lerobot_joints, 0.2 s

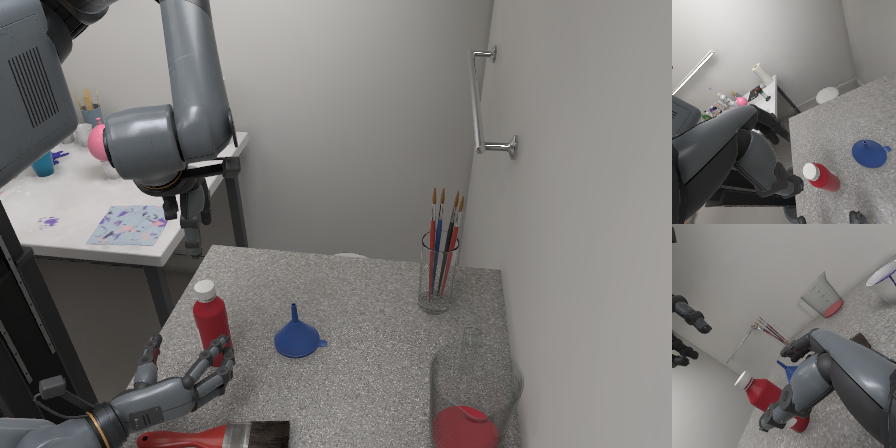R joints -14 54 -38 99 -1 39 118, 409 -158 117, -2 100 -4, 100 2 -1, 90, tips 17 -7 123, 28 97 126, 6 101 125, -17 101 121. L joints 119 10 -114 72 -49 97 -5, 414 -73 265, 0 0 -100, 31 -95 0, 62, tips 17 -7 123, 27 -86 125, 6 -86 124, -13 -40 66. Torso joints 844. Camera 731 -657 711, -16 81 -57, 98 17 -3
{"right_j1.pos": -13.8, "right_j2.pos": 54.4, "right_j3.pos": -38.4, "right_j4.pos": 98.9, "right_j5.pos": -0.6, "right_j6.pos": 39.2, "right_j7.pos": 118.4, "right_grip.pos": 94, "right_thumb_x.pos": 16.7, "right_thumb_y.pos": -7.5, "right_thumb_z.pos": 123.3, "right_index_x.pos": 28.2, "right_index_y.pos": 97.3, "right_index_z.pos": 126.1, "right_middle_x.pos": 5.6, "right_middle_y.pos": 101.0, "right_middle_z.pos": 124.7, "right_ring_x.pos": -17.5, "right_ring_y.pos": 101.4, "right_ring_z.pos": 121.2, "left_j1.pos": 119.4, "left_j2.pos": 10.5, "left_j3.pos": -113.5, "left_j4.pos": 72.4, "left_j5.pos": -49.3, "left_j6.pos": 97.3, "left_j7.pos": -5.4, "left_grip.pos": 65, "left_thumb_x.pos": 17.0, "left_thumb_y.pos": -7.0, "left_thumb_z.pos": 123.3, "left_index_x.pos": 27.1, "left_index_y.pos": -85.7, "left_index_z.pos": 125.0, "left_middle_x.pos": 5.6, "left_middle_y.pos": -86.1, "left_middle_z.pos": 124.2, "left_ring_x.pos": -13.1, "left_ring_y.pos": -40.5, "left_ring_z.pos": 66.4, "t1.pos": 844.3}

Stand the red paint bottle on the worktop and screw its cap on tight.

{"done": true}
